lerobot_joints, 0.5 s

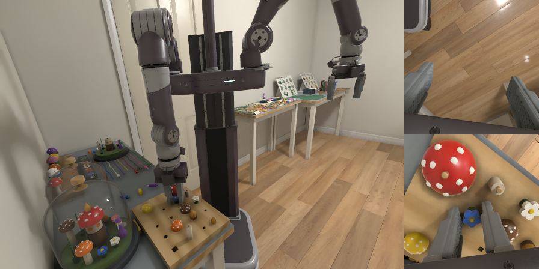R joints -9 70 25 85 45 0 -34, 395 -132 817, 0 0 -100, 2 100 0, 28. L joints 89 25 29 102 0 24 -89, 68 547 1057, 0 0 -100, 0 100 0, 94. Torso joints 880. Base. Camera 879 25 1199, -94 -10 -32, -8 99 -8
{"right_j1.pos": -9.4, "right_j2.pos": 69.7, "right_j3.pos": 24.9, "right_j4.pos": 85.4, "right_j5.pos": 44.6, "right_j6.pos": 0.1, "right_j7.pos": -33.9, "right_grip.pos": 29, "left_j1.pos": 88.8, "left_j2.pos": 24.6, "left_j3.pos": 29.2, "left_j4.pos": 102.0, "left_j5.pos": 0.0, "left_j6.pos": 24.2, "left_j7.pos": -88.8, "left_grip.pos": 100, "t1.pos": 880.3, "forward.pos": 0.0, "left.pos": 0.0, "turn_left.pos": 0.0}

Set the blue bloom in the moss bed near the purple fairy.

{"right_j1.pos": -9.6, "right_j2.pos": 71.0, "right_j3.pos": 22.2, "right_j4.pos": 87.1, "right_j5.pos": 44.6, "right_j6.pos": -0.1, "right_j7.pos": -33.8, "right_grip.pos": 21, "left_j1.pos": 88.8, "left_j2.pos": 24.6, "left_j3.pos": 29.2, "left_j4.pos": 102.0, "left_j5.pos": 0.0, "left_j6.pos": 24.2, "left_j7.pos": -88.8, "left_grip.pos": 100, "t1.pos": 880.2, "forward.pos": 0.0, "left.pos": 0.0, "turn_left.pos": 0.0}
